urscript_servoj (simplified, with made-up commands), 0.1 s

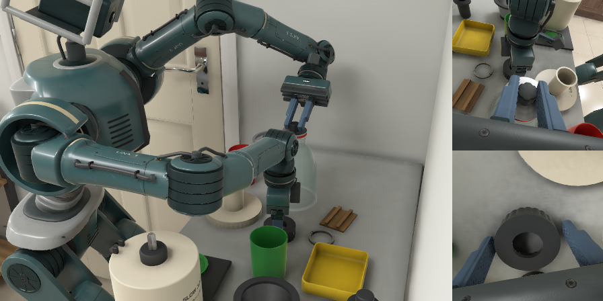R joints 91 18 -103 90 -89 77 -109, 459 -32 18, 0 0 -100, -2 100 0, 84. L joints 127 -17 147 83 76 106 -144, 480 120 205, -23 -80 -55, -96 27 1, 22. Torso joints 315. Base. Camera 535 -954 697, -18 87 -46, 98 18 -4
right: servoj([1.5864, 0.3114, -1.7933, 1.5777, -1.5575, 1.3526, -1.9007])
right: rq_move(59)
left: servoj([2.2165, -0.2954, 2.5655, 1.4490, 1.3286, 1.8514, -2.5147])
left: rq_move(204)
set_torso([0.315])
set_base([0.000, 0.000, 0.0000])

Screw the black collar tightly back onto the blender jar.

right: servoj([1.5868, 0.3123, -1.7931, 1.5791, -1.5576, 1.3526, -1.9001])
right: rq_move(152)
left: servoj([2.2160, -0.2962, 2.5660, 1.4507, 1.3288, 1.8497, -2.5162])
left: rq_move(167)
